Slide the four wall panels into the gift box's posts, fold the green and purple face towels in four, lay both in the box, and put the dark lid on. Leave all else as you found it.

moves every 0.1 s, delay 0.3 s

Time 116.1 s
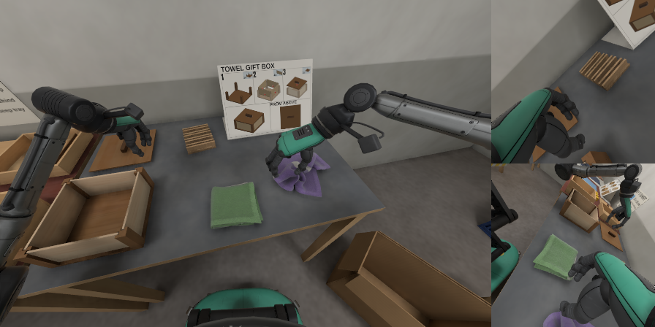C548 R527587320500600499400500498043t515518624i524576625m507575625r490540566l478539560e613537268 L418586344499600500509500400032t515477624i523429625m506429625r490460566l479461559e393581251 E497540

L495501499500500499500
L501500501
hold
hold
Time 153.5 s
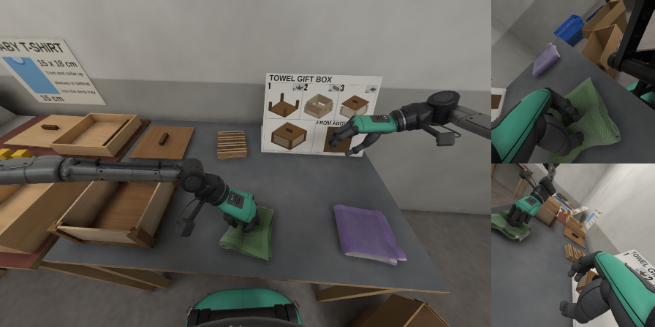C548 R575588344467594507408466520043t515518624i524576625m506576625r490540566l478539560e620540258 L496616296501600500401501516015t515473624i524443625m506442624r490459561l479460555e396541280 E497540

L493457503500498500500
L490447503500498500500t501483495r499499499l500499499e486477488
L486445504499498499500r499499499l500499499e485477485
L479449507499498499500i498510497m499507497e481481480
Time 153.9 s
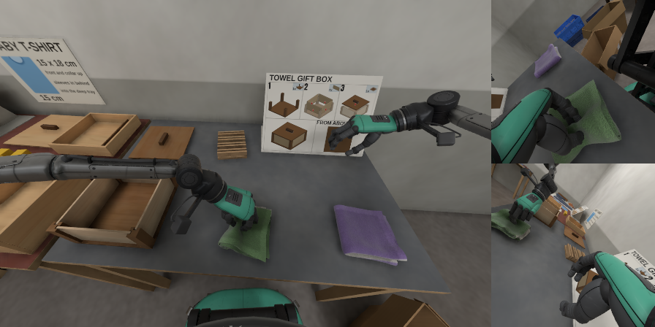C548 R575588344467594507408466520043t515518624i524576625m506576625r490540566l478539560e620540257 L494609295501600500401501515013t516471624i523445625m507443624r490459557l479459552e393537277 E497540

L469455510499497499500t501482495r500499499e480488475
L460465512500497499500m499508498r500499499e477493469
L452475514500498499500
L449486515499498500500t501482495i498510496m499508497
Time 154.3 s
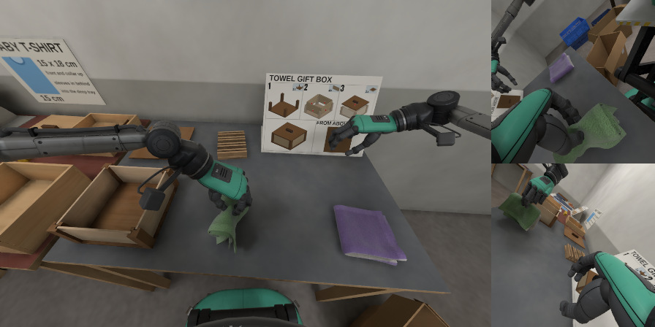C548 R575588344467594507408466520043t515518624i524576625m506576625r490540566l478539560e620540258 L489590297502600500401502513012t516471624i523445625m507443624r490458556l478458551e388531272 E497540

L448494516499498500500t501481494i498511496m499508496r500499500
L455499515499498500500
L465500511
L479500507
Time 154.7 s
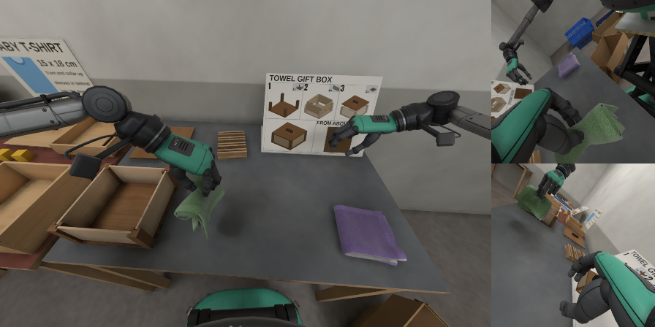C548 R575588344467594507408466520043t515518624i524576625m506576625r490540566l478539560e620540258 L468579303503600500400503509011t516471624i523445626m506444625r490457556l478458551e377530256 E497540

hold
Li498511496m500508496
hold
hold
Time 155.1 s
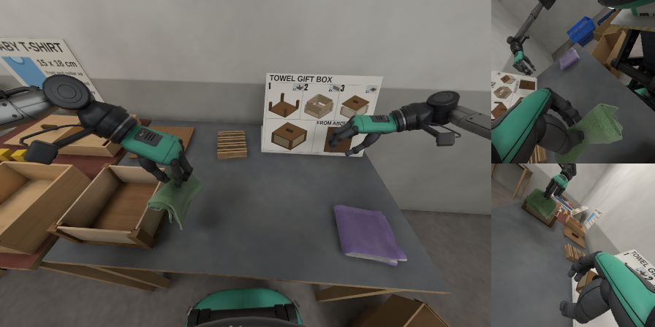C548 R575588344467594507408466520043t515518624i524576625m506576625r490540566l478539560e620540257 L456578307504600500400504507011t516471624i523446626m505444625r490457556l478458551e375531251 E497540

hold
hold
hold
hold
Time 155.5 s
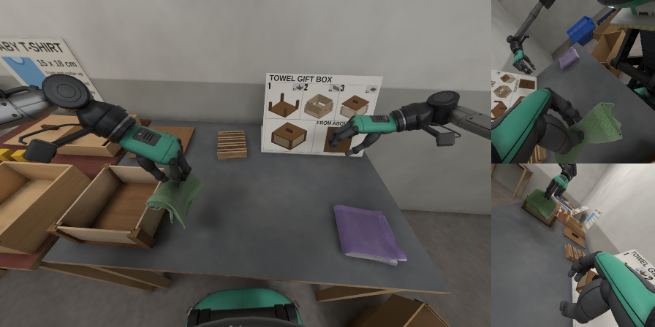C548 R575588344467594507408466520043t515518624i524576625m506576625r490540566l478539560e620540257 L456579307503600499400503507011t516471624i524446626m506444625r490457556l478458551e375531251 E497540

L489501500
L476502501
L461504502
L453505503
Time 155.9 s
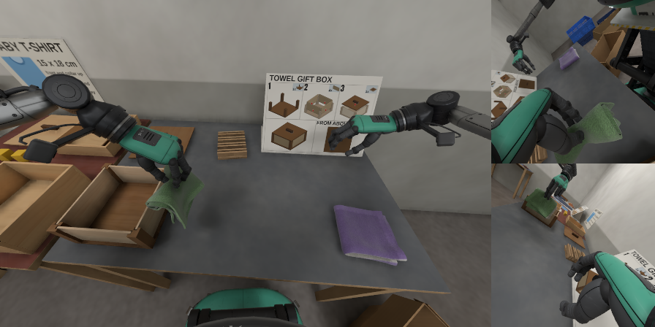C548 R575588344467594507408466520043t515518624i524576625m506576625r490540566l478539560e620540257 L456579307503600499400503507011t516471624i524446626m506444625r490457556l478458551e374532250 E497540

L449505503
L449506503
L451511503
L455517502
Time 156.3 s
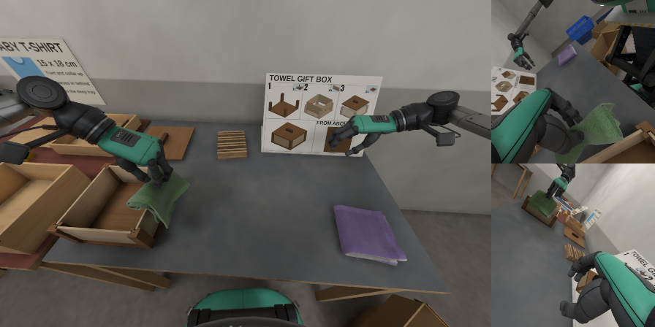C548 R575588344467594507408466520043t515518624i524576625m506576625r490540566l478539560e620540258 L440580308503600500400503507011t516471624i524446626m506444625r490457556l478458551e372533241 E497540

L462525502500500502500
L469530502
L474534502500500502500
L478534501501500502500
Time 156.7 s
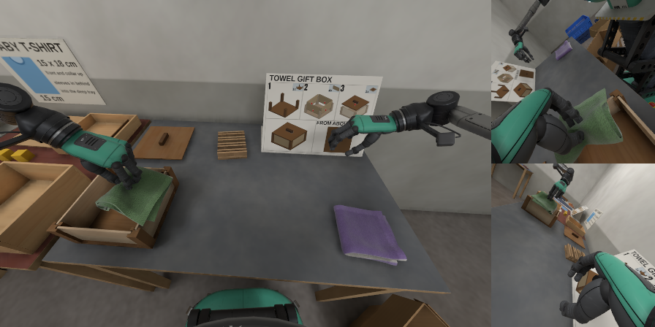C548 R575588344467594507408466520043t515518624i524576625m506576625r490540566l478539560e620540258 L422585309504600500400504507011t516471624i524446626m506445625r490457556l478458551e371534237 E497540

L481533501501500503500e500501503
L484531501500500503500
L486528501500500503500
L489528500500500503500
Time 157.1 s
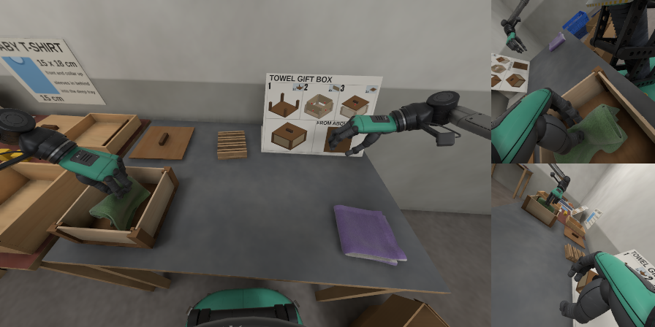C548 R575588344467594507408466520043t515518624i524576625m506576625r490540566l478539560e620540257 L410600310501600500400501507010t516471624i524446626m506445625r490457556l478458551e371536236 E497540

L490525500501500503500m500508497
L492522500501500503500
L494516499
hold
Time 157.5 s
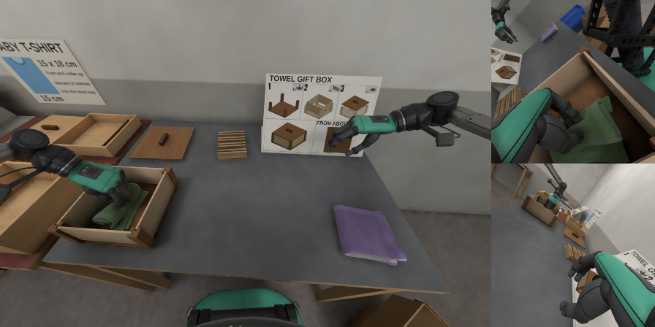C548 R575588344467594507408466520043t515518624i524576625m506576625r490540566l478539560e620540258 L404611311497600500400497507010t516471624i524447626m506445624r490457556l478458551e371537239 E497540

R497500502500500500500 Lt501480494
L495513499
L495513499
hold
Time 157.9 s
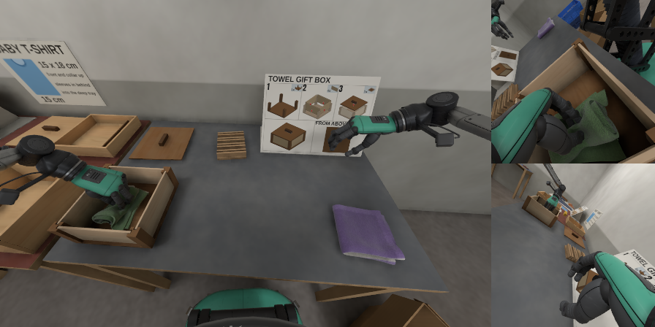C548 R574588344467594507408466520043t515518624i524576625m506576625r490540566l478539560e619540258 L403613312495600501400495507009t516471624i524447626m506446624r490457556l478458551e370538239 E497540

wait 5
L497503499499500500500
L500492499499500499500
L505480499499500498500
L511469498499500497500i497510496m499507497
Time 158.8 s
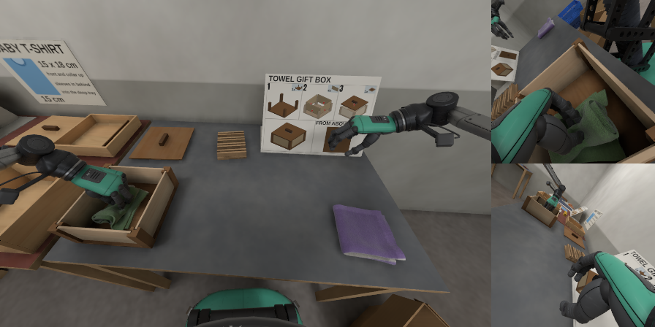C548 R574588344467594508408466520043t515518624i524576625m506576625r490540566l478539560e619540258 L403613312496600501400495507009t516471624i524447626m506446624r490457556l478458551e370537239 E497540

L517463498i497511496
L521462498500500498500m499508496
L522462499500500498500
L522462499500500498500
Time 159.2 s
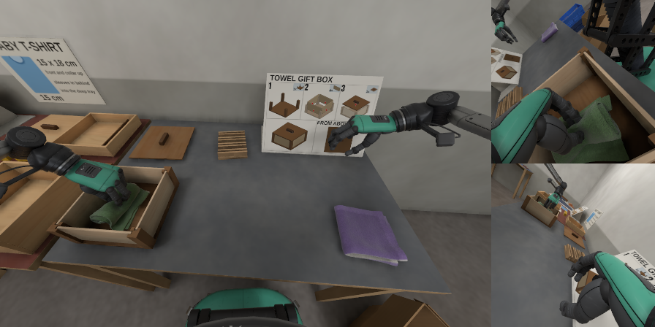C548 R575588344467594507408466520043t515518624i524576625m506576625r490540566l478539560e620540257 L406604310498600500400498507010t516471624i524447626m506446625r490457556l478458551e371536236 E497540

L522463499499500498500t501479494
L523464499499500498500
L520469498499500498500
L516475499500500498500
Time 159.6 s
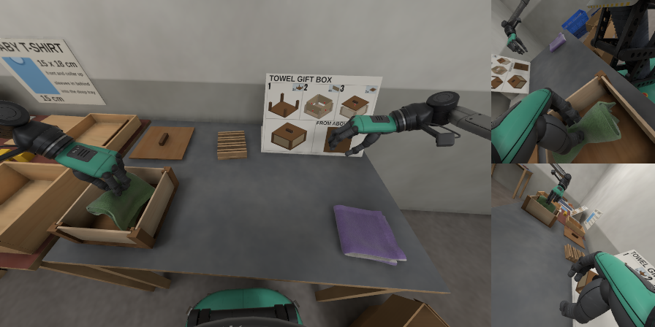C548 R575588344467594507408466520043t515518624i524576625m506576625r490540566l478539560e620540257 L415588310501600500400501507010t516471624i524447626m506446625r490457556l478458551e370534235 E497540

L509486499
hold
hold
hold
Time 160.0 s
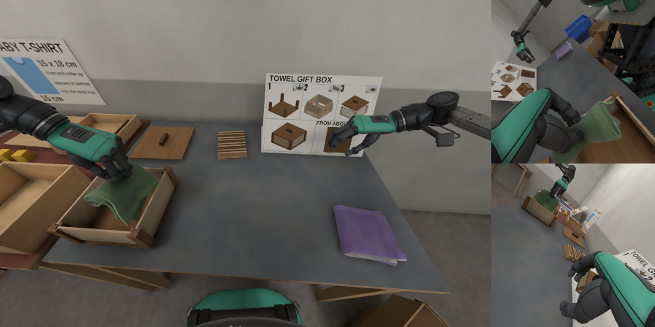C548 R575588344467594507408466520043t515518624i524576625m506576625r490540566l478539560e620540258 L423577309503600500400503507009t516471625i524447626m506446625r490457556l478458551e371533237 E497540

hold
hold
hold
hold
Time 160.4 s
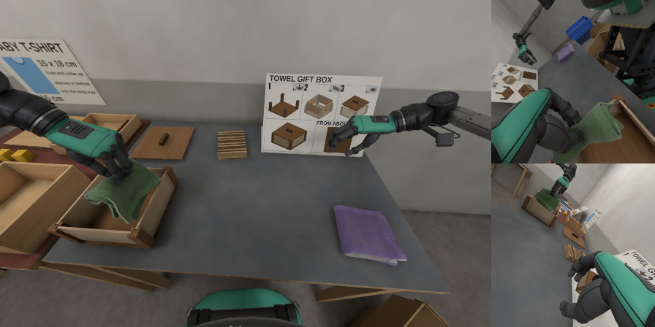C548 R575588344467594507408466520043t515518624i524576625m506576625r490540566l478539560e620540257 L423576309503600500400503507009t516471625i524447626m506446625r490457556l478458551e371533237 E497540

hold
hold
hold
hold
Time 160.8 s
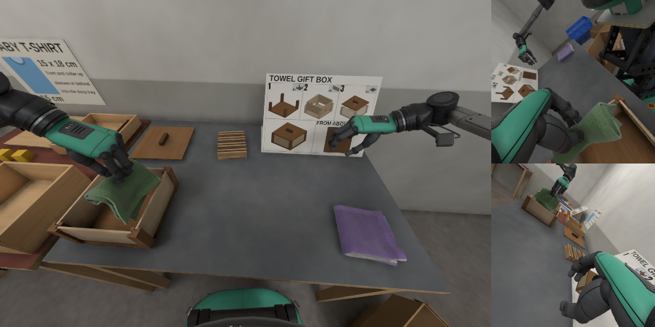C548 R575588344467594507408466520043t515518624i524576625m506576625r490540566l478539560e620540257 L423576309503600500400503507009t516471625i524447626m506446625r490457556l478458551e371533237 E497540

hold
hold
hold
hold
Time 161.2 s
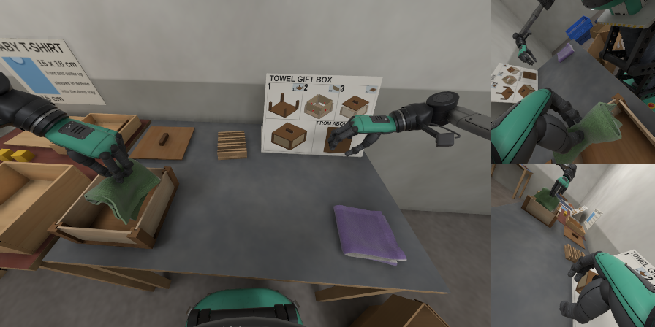C548 R575588344467594507408466520043t515518624i524576625m506576625r490540566l478539560e620540257 L423576309503600500400503507009t516471625i524447626m506446625r490457556l478458551e371533237 E497540

hold
hold
hold
hold
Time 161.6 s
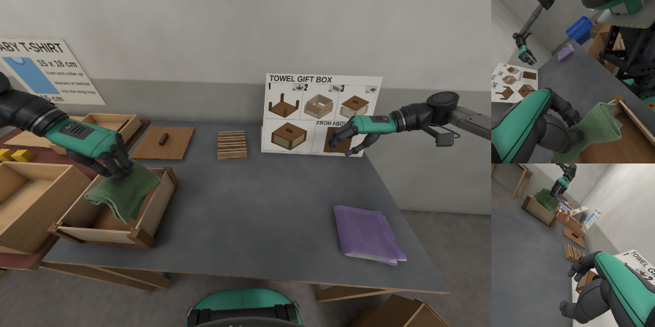C548 R575588344467594507408466520043t515518624i524576625m506576625r490540566l478539560e620540257 L423576309503600500400503507009t516471625i524447626m506446625r490457556l478458551e371533237 E497540

hold
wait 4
L502509500
L505518500
L507525499
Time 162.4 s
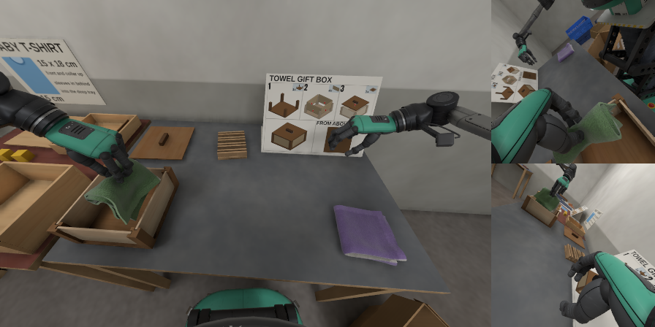C548 R575588344467594507408466520043t515518624i524576625m506576625r490540566l478539560e620540257 L423576309503600500400503507009t516471625i524447626m506446625r490457556l478458551e371533237 E497540

L506526499e499500501
L498526499
L490523501
L483522501500499501500
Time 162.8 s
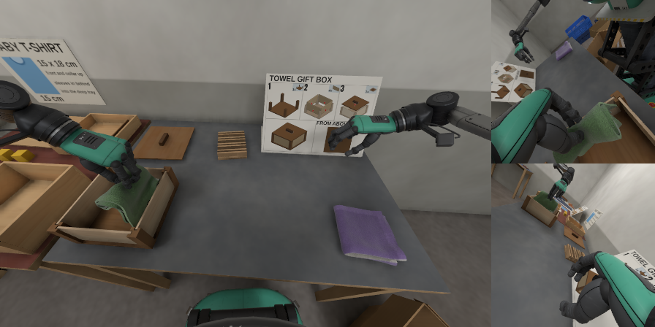C548 R575588344467594507408466520043t515518624i524576625m506576625r490540566l478539560e620540257 L425584309503600500400503507009t516471625i524447626m506446625r490457556l478458551e371534237 E497540

L481521501
L480521500500500502500
L481520501
L481520501500500502500
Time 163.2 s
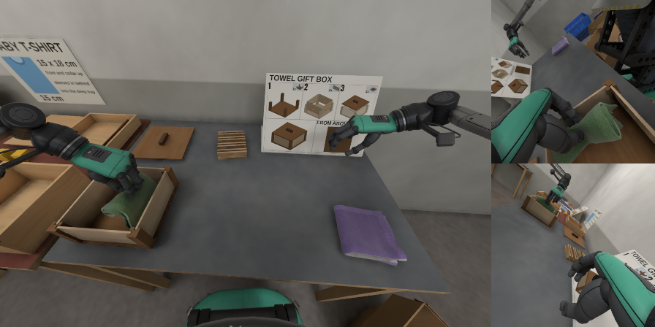C548 R575588344467594507408466520043t515518624i524576625m506576625r490540566l478539560e620540257 L421593309503600500400503506009t516471625i524447626m506446625r490457556l478458551e371534237 E497540

L482520501501500503500m500509496
L483520501
L484520501500500502500
L485520501500500502500
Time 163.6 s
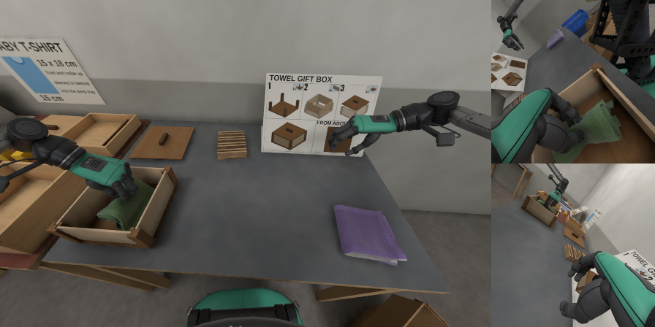C548 R575588344467594507408466520043t515518624i524576625m506576625r490540566l478539560e620540257 L412603310500600500400500507010t516471625i524447626m506446625r490457556l478458551e371536237 E497540

L486520501500500503500
L487519500
L489517500500500502500
L492512500i497512496
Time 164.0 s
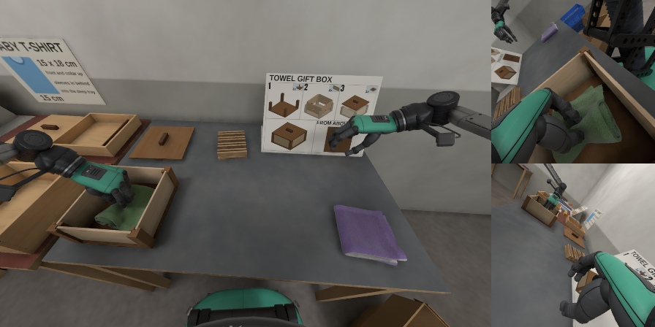C548 R575588344467594507408466520043t515518624i524576625m506576625r490540566l478539560e620540257 L405611310497600500400497507009t516471625i524447626m507446625r490457556l478458551e371537238 E497540

L494510500500500502500
hold
Lt501478493
hold
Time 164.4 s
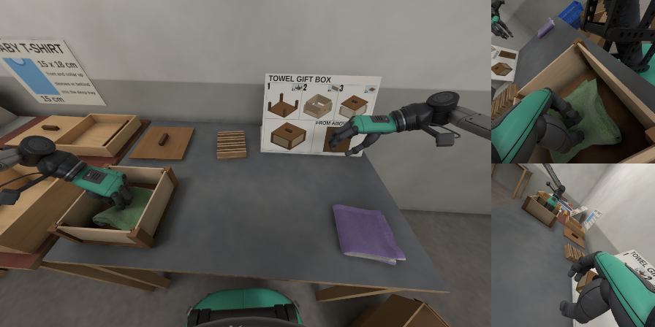C548 R574588344467594508408466520043t515518624i524576625m506576625r490540566l478539560e619540258 L403614311496600500400496507009t516471625i524448626m507447624r490457556l478458551e370538240 E497540

Lt501480494i498508497m499505498
Lt500492497i501495500m499494500r500500503l500500502
Lt500506499i501483501m499483501r500504506l501502504
Lt500511499i501480500m500478501r500503509l501503507
Lt500512500i499481499m500477502
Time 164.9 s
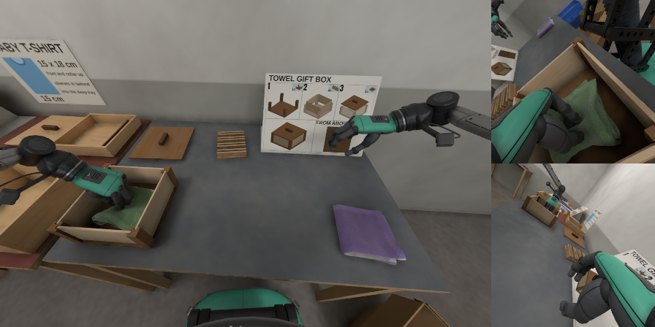C548 R574588344467594508408466520043t515518624i524576625m506576625r490540566l478539560e619540258 L403614311495600500400495507009t515471625i524448626m507447624r490457556l478458551e371538239 E497540

Lt500511500i499477499m500479503l500501504
Li499478499m499482503r500500502
Lt500506500i500480500m500484503l500500501
Li500485500
